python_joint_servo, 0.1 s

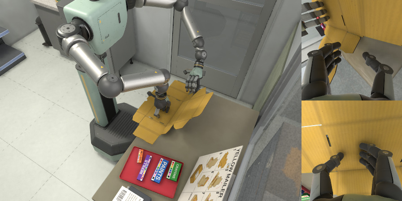R joints 82 25 -105 94 -72 -8 70, 501 -105 860, 0 1 -100, 4 100 1, 40, tips 0 -30 144, 23 27 146, 0 27 146, -23 27 146. L joints 73 48 -108 83 -12 27 31, 603 123 890, 21 -81 -55, 32 59 -74, 55, tips 0 37 145, 23 -36 147, 0 -36 147, -23 -35 146. Torso joints 799. Base. Camera 888 -810 1934, -35 54 -77, 86 52 -3
right.servo_j([1.430, 0.437, -1.828, 1.635, -1.250, -0.147, 1.229])
right.gripper.move(0.040)
right.move_thumb(0.000, -0.030, 0.144)
right.move_index(0.023, 0.027, 0.146)
right.move_middle(0.000, 0.027, 0.146)
right.move_ring(-0.023, 0.027, 0.146)
left.servo_j([1.265, 0.837, -1.892, 1.447, -0.206, 0.480, 0.537])
left.gripper.move(0.055)
left.move_thumb(0.000, 0.037, 0.145)
left.move_index(0.023, -0.036, 0.147)
left.move_middle(0.000, -0.036, 0.147)
left.move_ring(-0.023, -0.035, 0.146)
torso.move(0.799)
base.move(0.000, 0.000, 0.000)

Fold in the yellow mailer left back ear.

right.servo_j([1.413, 0.442, -1.835, 1.623, -1.225, -0.152, 1.208])
right.gripper.move(0.023)
right.move_thumb(0.000, -0.020, 0.142)
right.move_index(0.023, 0.022, 0.145)
right.move_middle(0.000, 0.022, 0.145)
right.move_ring(-0.023, 0.022, 0.145)
left.servo_j([1.266, 0.832, -1.890, 1.441, -0.208, 0.481, 0.540])
left.move_thumb(0.000, 0.038, 0.145)
left.move_ring(-0.023, -0.036, 0.147)
torso.move(0.797)
